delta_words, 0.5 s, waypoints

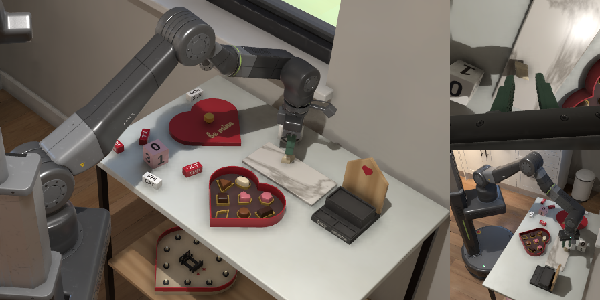R 248 1289 1517, 0 100 0, -21 0 -98, 29. Base. Camera 1360, 4 65 76, 100 -6 0

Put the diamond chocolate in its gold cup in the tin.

R right 2 down 14 away 5 tipaway 0 B500500500
